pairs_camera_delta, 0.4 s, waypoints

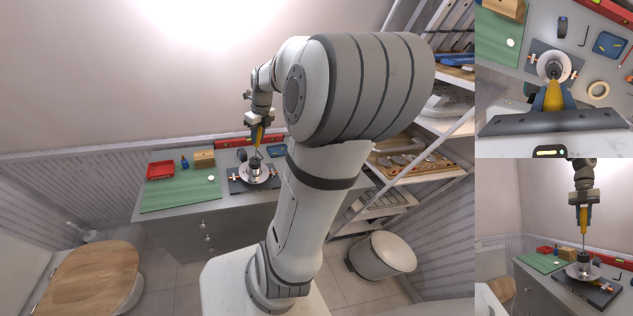R 81 -79 645, 0 71 70, 80 -42 42, 27. Base. Camera 664, 0 -71 -70

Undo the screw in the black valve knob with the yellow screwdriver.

position x=+0 y=-1 z=+0 rotation rx=+0.0 ry=+39.1 rz=+38.8 grip=-27 | base forward=+0 left=+0 turn_left=+0.0
